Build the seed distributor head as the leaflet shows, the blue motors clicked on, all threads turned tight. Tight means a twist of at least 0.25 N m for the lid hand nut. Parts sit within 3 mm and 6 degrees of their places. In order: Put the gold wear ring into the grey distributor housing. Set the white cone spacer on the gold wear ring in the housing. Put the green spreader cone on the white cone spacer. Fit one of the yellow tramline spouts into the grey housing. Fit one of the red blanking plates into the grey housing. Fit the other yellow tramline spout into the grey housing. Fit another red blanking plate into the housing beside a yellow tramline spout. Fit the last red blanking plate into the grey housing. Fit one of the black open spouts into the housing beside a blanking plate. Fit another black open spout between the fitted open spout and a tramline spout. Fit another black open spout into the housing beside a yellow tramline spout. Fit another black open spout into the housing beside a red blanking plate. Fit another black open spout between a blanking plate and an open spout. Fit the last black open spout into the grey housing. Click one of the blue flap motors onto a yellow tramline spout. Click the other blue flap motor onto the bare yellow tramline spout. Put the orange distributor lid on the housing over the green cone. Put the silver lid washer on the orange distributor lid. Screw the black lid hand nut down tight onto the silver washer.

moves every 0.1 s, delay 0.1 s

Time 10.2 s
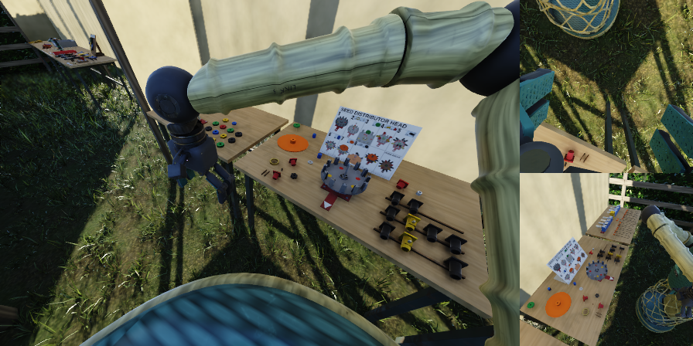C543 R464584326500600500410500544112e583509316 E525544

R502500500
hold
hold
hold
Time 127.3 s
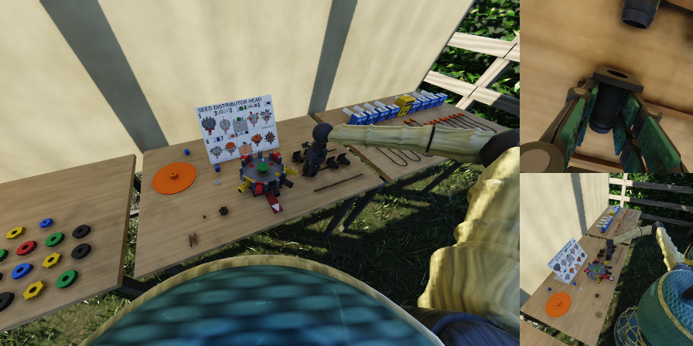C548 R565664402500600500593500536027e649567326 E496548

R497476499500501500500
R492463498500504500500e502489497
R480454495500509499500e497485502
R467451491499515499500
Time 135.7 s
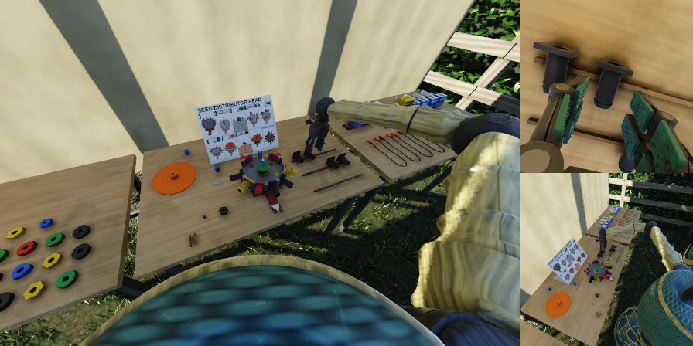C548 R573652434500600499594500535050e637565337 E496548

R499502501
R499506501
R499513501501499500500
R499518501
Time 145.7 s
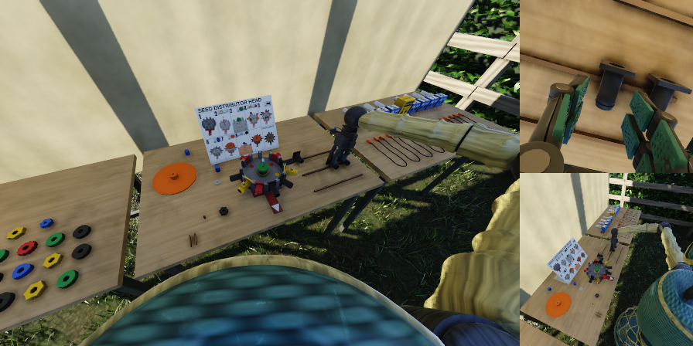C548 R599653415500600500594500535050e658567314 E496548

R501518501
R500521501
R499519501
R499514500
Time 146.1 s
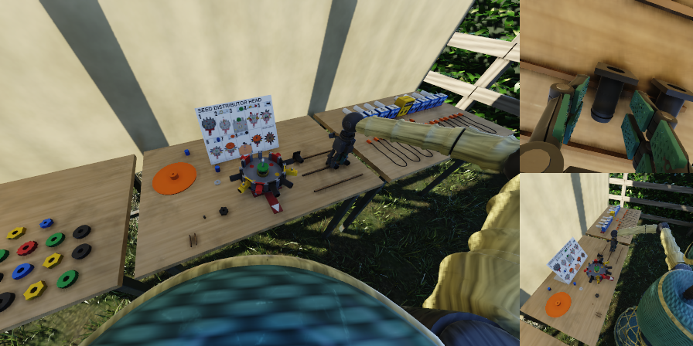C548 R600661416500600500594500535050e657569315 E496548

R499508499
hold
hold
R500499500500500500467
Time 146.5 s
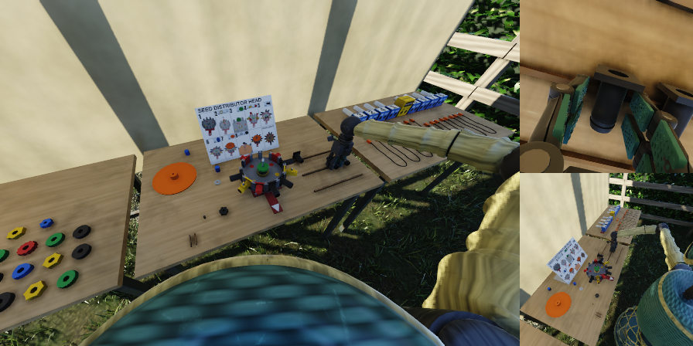C548 R600665415500600500594500535050e657570316 E496548

hold
hold
hold
hold
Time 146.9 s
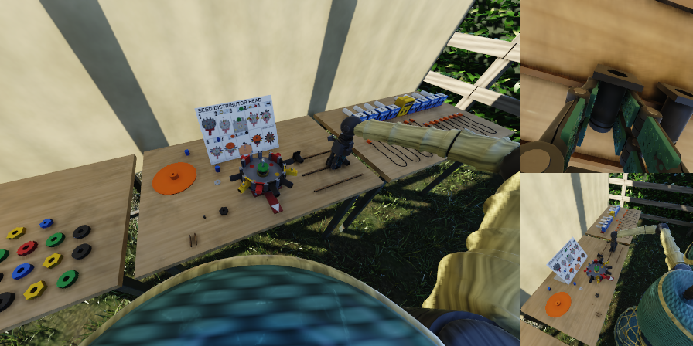C548 R600664415500600500594500535027e657570316 E496548

hold
R499495500500499500500
R497489500500498500500
R491475500500493500500
R482462501500486500500
R467452503500474500500e492486509
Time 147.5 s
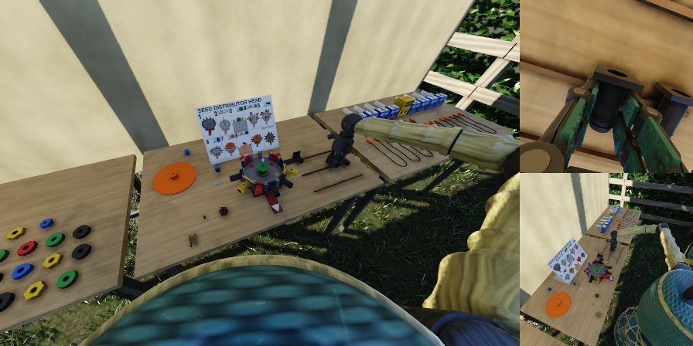C548 R598659416500600500592500540027e657568316 E496548

R453449504500463500500e485484517
R444452505499456500500e478482524
R439459505499451499500e473483528
R437473506500449500500e470488530
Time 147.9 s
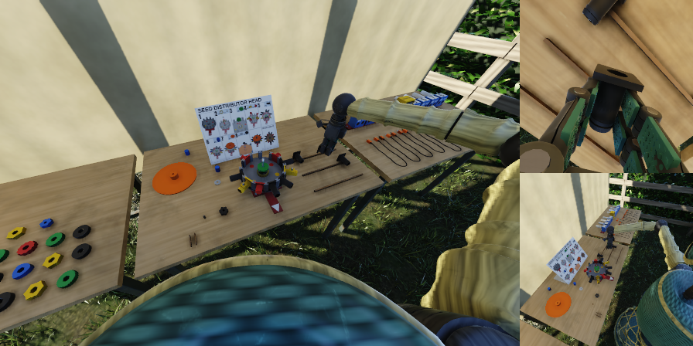C548 R580638418500600500560500580027e651561323 E496548

R437488506500449500500e468495531
R437497506500449501500e465499532
R437500506500449501500e463499531
R436499505500449500500e460500531
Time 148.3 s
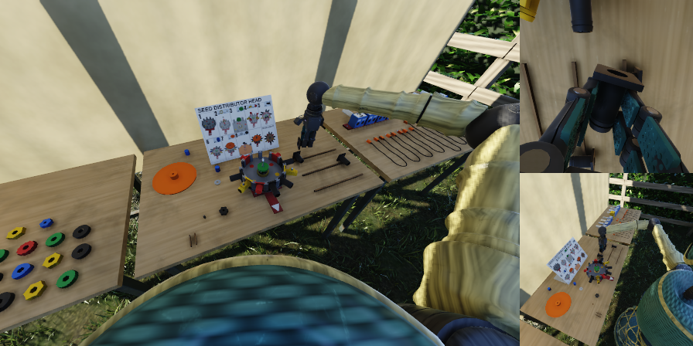C548 R553631421500600500487500599027e637558336 E496548

R436499505500449500500e458501530
R438500505500450501500e459503527
R442501505500452501500e460505524
R451500505501460501500
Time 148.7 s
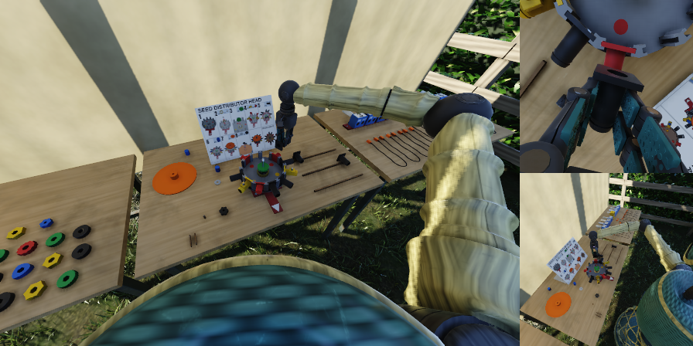C548 R525631423500600499422501562027e619558350 E496548

R462501503501469500500
R476504501500481500500
R489506500500491500500
R497506501500496501500
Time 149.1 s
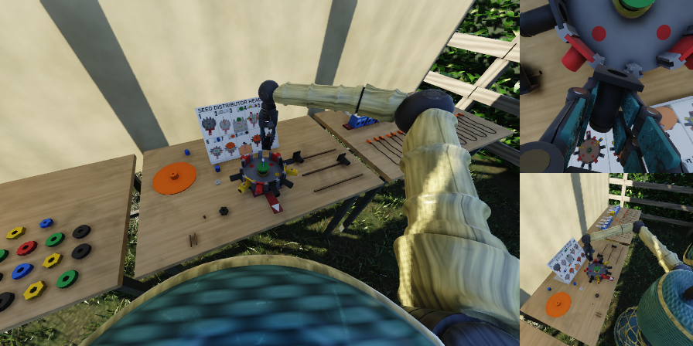C548 R508632425501600500402501519027e606559357 E496548

R500504500
hold
hold
hold
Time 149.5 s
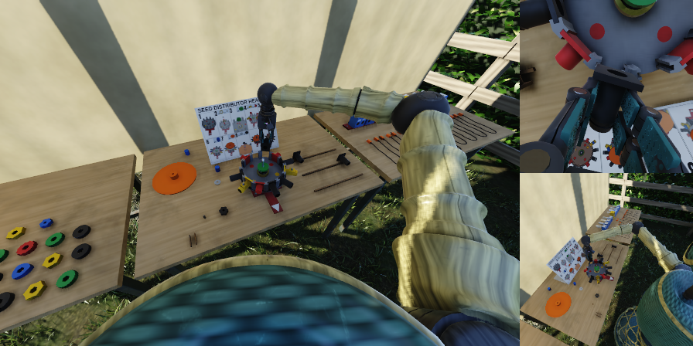C548 R507634425500600500401500515027e605561357 E496548

hold
R501501500
R502503499501501500500
R501505499
R500506500
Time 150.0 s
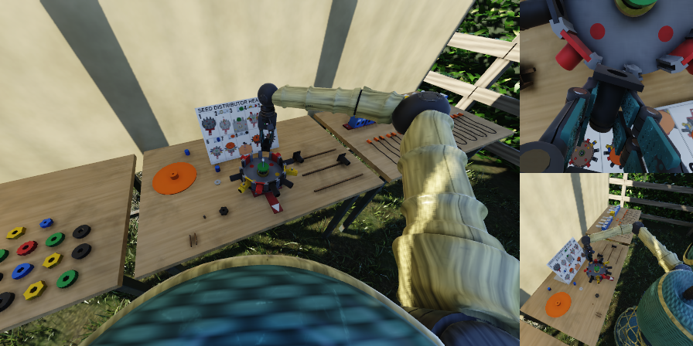C548 R508634425500600500401500516027e606561357 E496548

R500507500
R500509500
R500512500
R500514500
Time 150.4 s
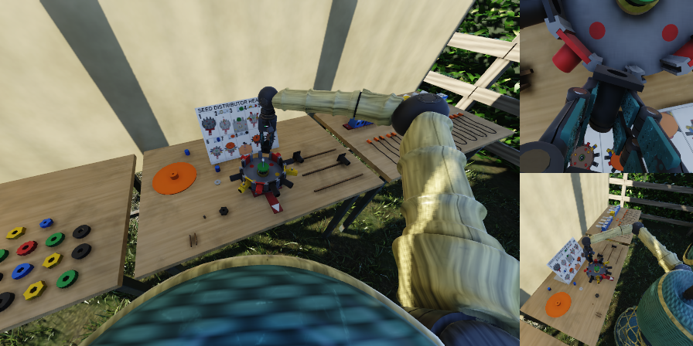C548 R508638425500600501401500516027e606562357 E496548

R499515500
R499514500
R500511500
R500508500
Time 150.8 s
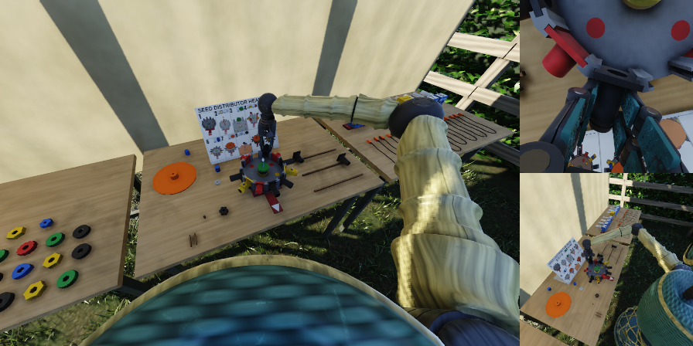C548 R508644425500600501401500516027e605565358 E496548

R500505500
R499503500
hold
hold
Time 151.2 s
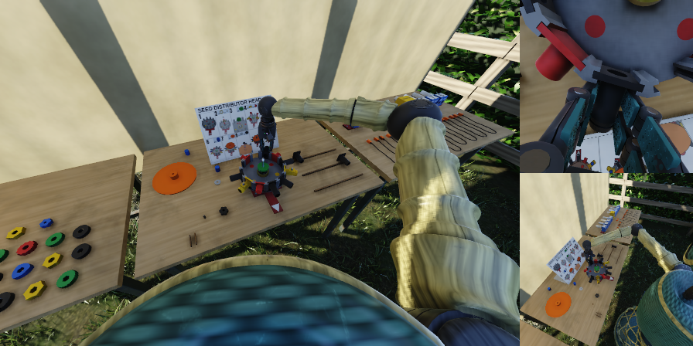C548 R508647425500600501401500516027e605566358 E496548

R500500500500500500513
hold
hold
hold
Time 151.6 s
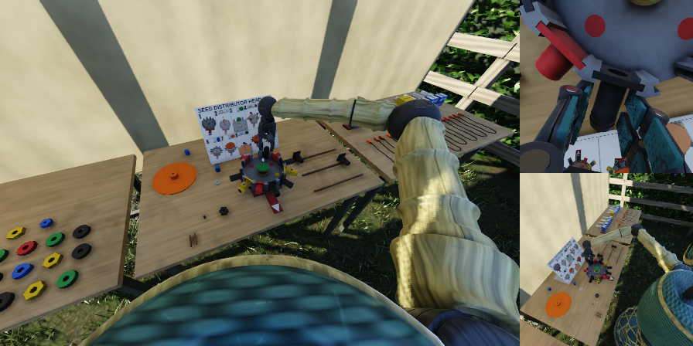C548 R508647425500600500401500516041e605566358 E496548

R500499499
R500495499
R500488500
R502474500500502500500e503490498
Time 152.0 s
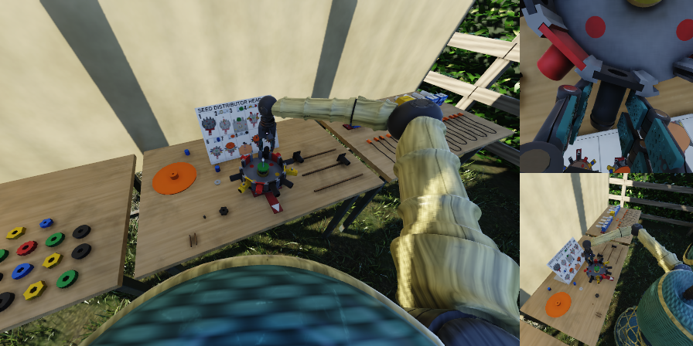C548 R508645425500600500401500516040e605566358 E496548

R507462499500505500500e508485495
R520460499500514500500e517482490
R535467499500524499510e526484485
R550480499500534500500
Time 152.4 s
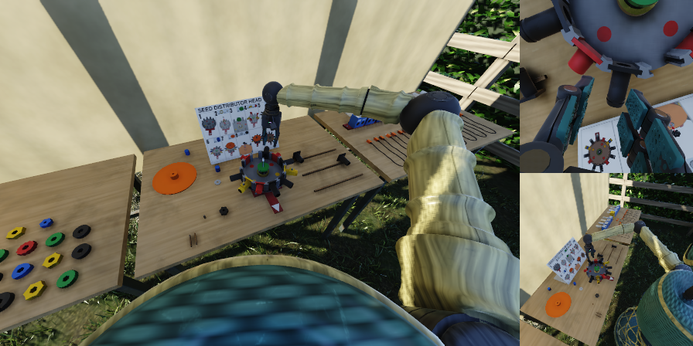C548 R515630425500600501405500531040e609560355 E496548

R561493499499541500500
R567501499499546500500
R568506499500547500500
R568512498500547500500e540508471
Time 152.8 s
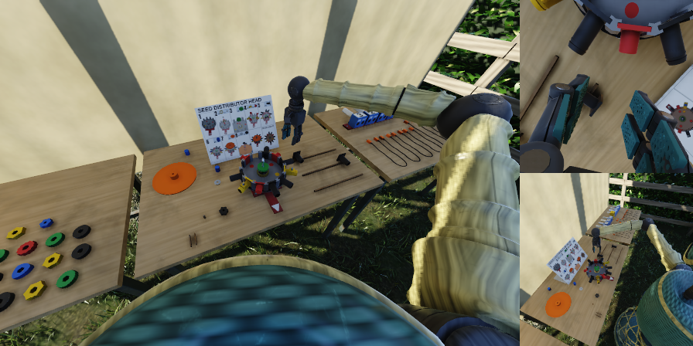C548 R541628424500600500442500582050e626556344 E496548

R569517498500547499500e538511470
R569521498500548499500
R568523498500548500500
R568523498500547500500
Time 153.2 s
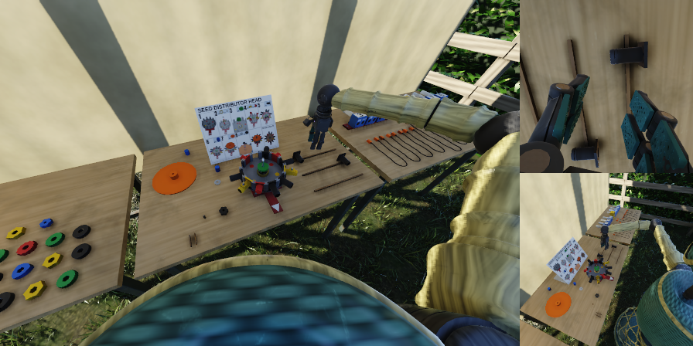C548 R572636423500600500511500599050e643560331 E496548

R568523498499547499500
R567523499500546499500e523512474
R563522499500544499500e520512476
R554519498500538500500e515511482
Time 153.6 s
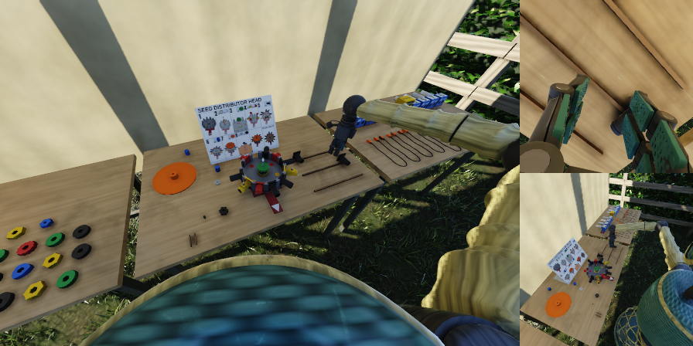C548 R602646422500600500573500569050e654564319 E496548

R541515499500529500500
R524509499500517499500
R511504499500508499500
R502500500501503499500
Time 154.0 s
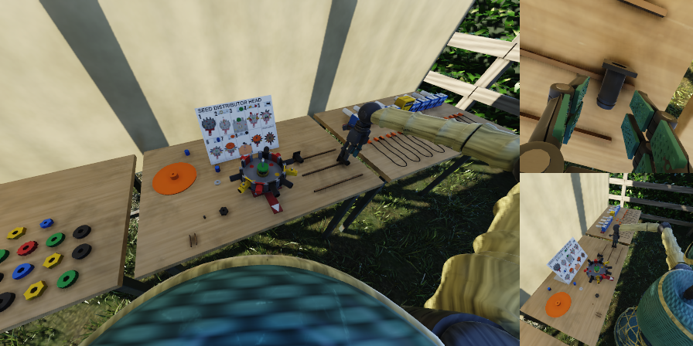C548 R617653421500600499593501537050e659568313 E496548

hold
hold
R499499500500500500500
R498500500
R498502501
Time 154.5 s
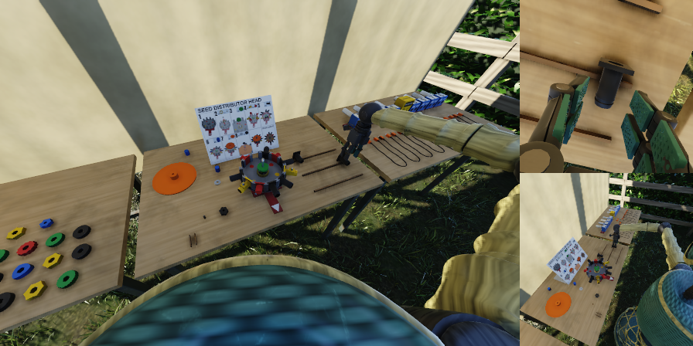C548 R618653421500600500593500536050e659568312 E496548

R499505502
R499511502
R499518501
R500521501
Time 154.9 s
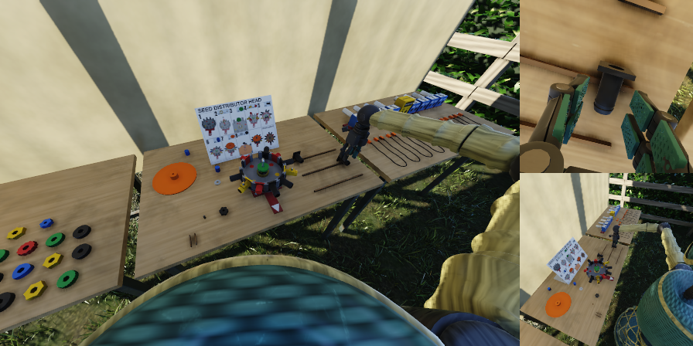C548 R617656422500600500593500536050e659569313 E496548

R500520500
R499514500
R500508499
hold
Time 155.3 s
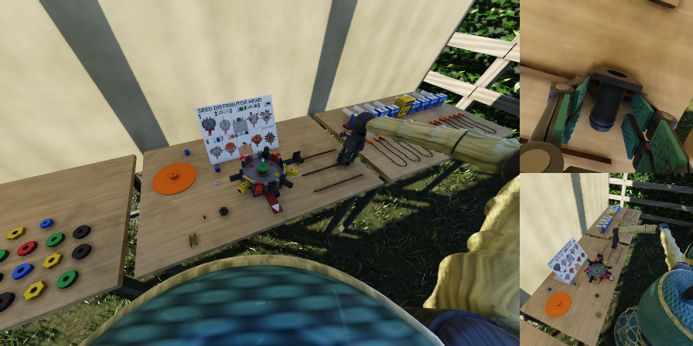C548 R617664422500600500593500536050e657571315 E496548

hold
R499499500500500500467
hold
hold
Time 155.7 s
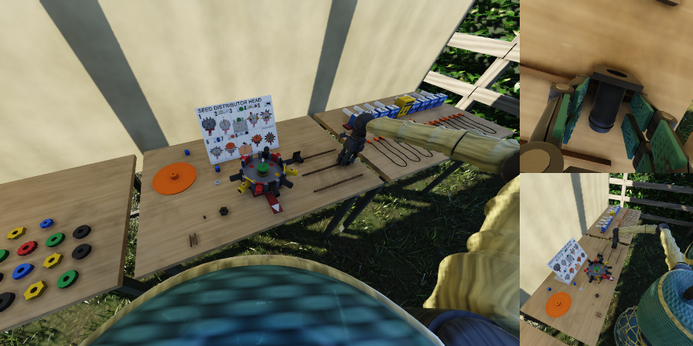C548 R618665422500600500593500536047e658572315 E496548

hold
hold
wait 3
R499495500
R497489500500498500500
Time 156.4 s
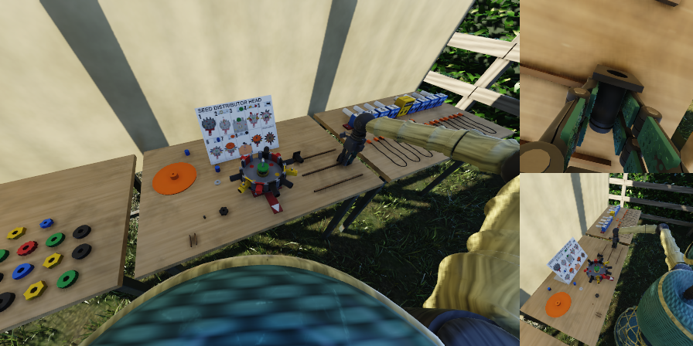C548 R618665422500600500593500536027e657572315 E496548

R490475499500493500500
R480461499500487500500
R465451500500476500500
R451449499500466500500e490485512
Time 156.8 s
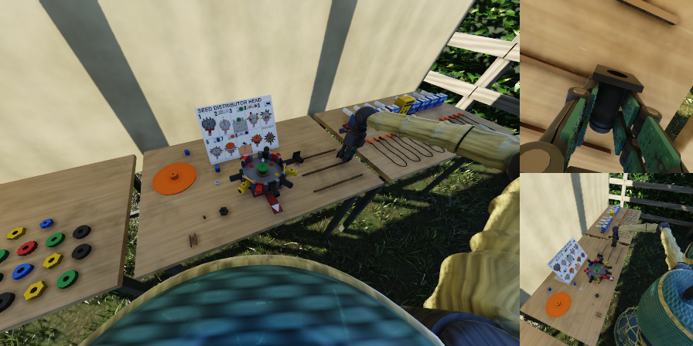C548 R613655422500600500589500545027e657568315 E496548

R441452499500459500500e485487518
R436460500499455500500
R433474500499453500500
R432487500500453500500
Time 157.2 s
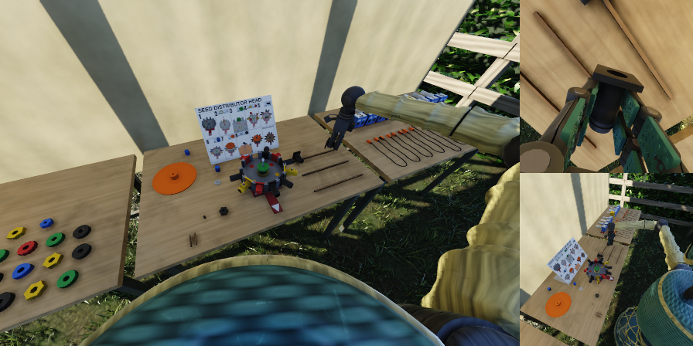C548 R589634423500600500549500587027e652561321 E496548

R433496499500453500500
R434499499499453501500e469501530
R433500499499453501500e467503530
R432500500500453501500e464502530
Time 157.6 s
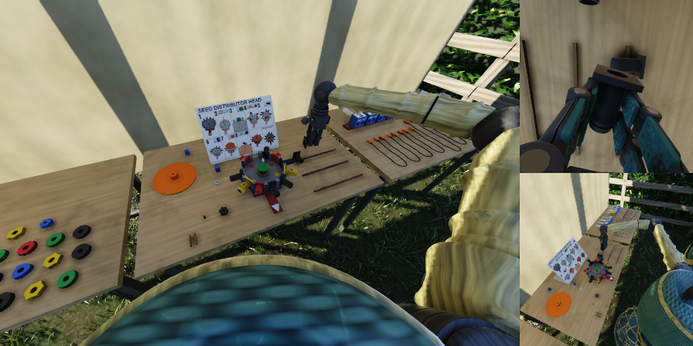C548 R560631423501600500479500598027e639558334 E496548

R432500500501453500500
R433500499500453500500
R434499499500453501500
R435499499500453501500
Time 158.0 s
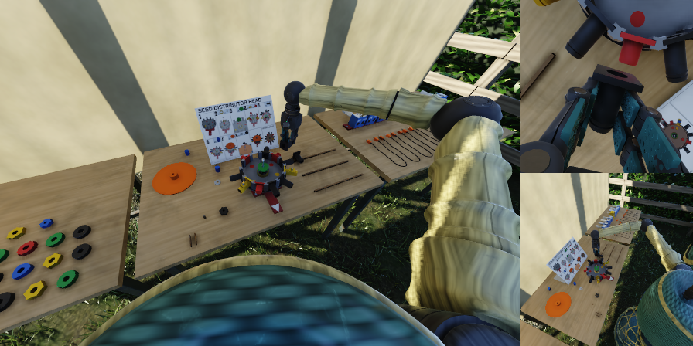C548 R531631423501600500420501560027e622559348 E496548

R435500499500454500500e454505524
R438500499500456500500
R448501500501463501500
R461500500501471501500
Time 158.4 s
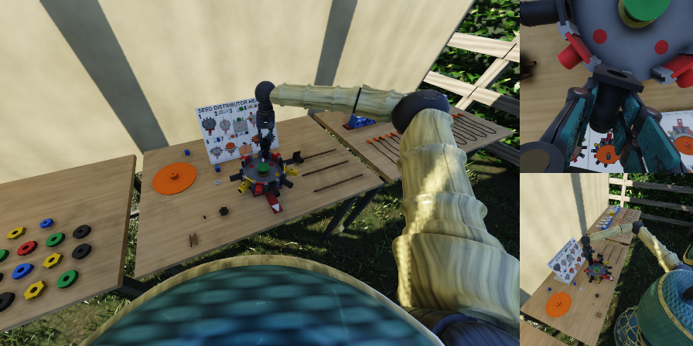C548 R503631423501600499400501495027e602560358 E496548

R476504499500482501500
R488507500500492500500
R496507500500497500500
R499504499
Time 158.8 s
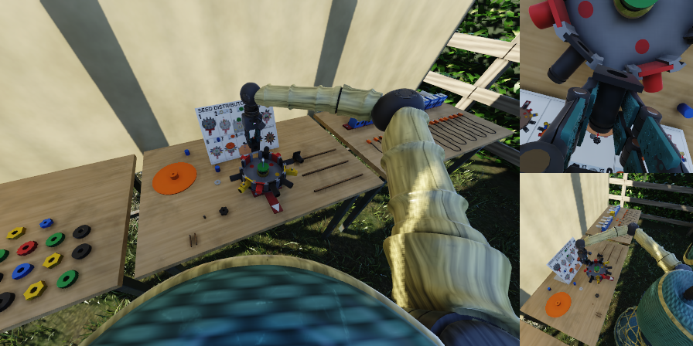C548 R491633423501600500406501465027e593561362 E496548

hold
R500500500
R501500500
hold
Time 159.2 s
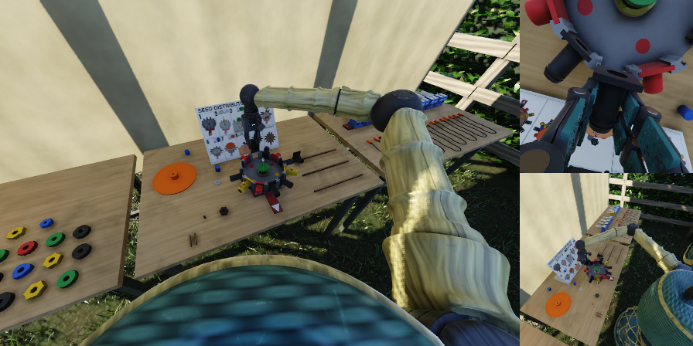C548 R490634423500600500407500464027e592562362 E496548

hold
hold
R500501500
R500503499501500501500
R500504499
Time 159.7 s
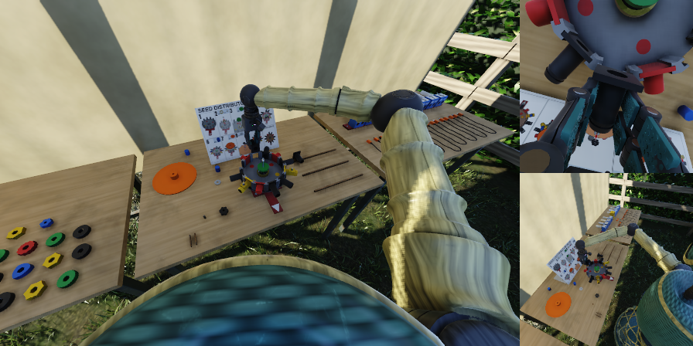C548 R491634423500600500407500464027e593562362 E496548

R500505500
R499507500
R499509500
R500511500
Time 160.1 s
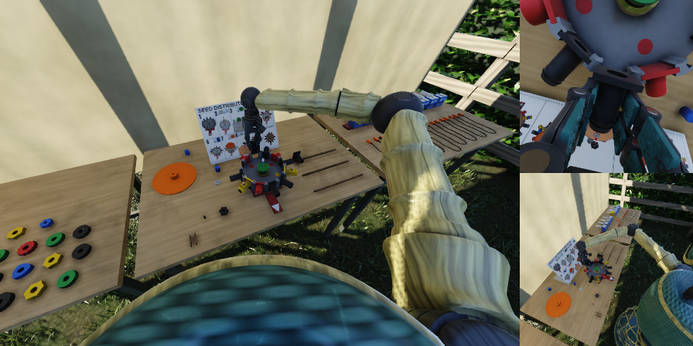C548 R491637423500600501407500464027e593563362 E496548

R500513500
R499515500
R499515500
R500511499
